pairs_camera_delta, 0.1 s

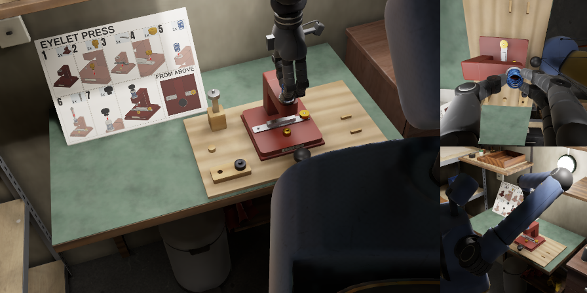R 162 -145 1140, 9 69 72, 27 68 -68, 21, tips 0 -22 176, 15 22 178, -15 20 178. Base. Camera 932, -9 -69 -72

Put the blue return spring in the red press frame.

position x=+0 y=+0 z=+0 grip=-14 thumb thumb_x=+0 thumb_y=+5 thumb_z=-2 index index_x=+0 index_y=-4 index_z=-2 middle middle_x=+0 middle_y=-4 middle_z=-1
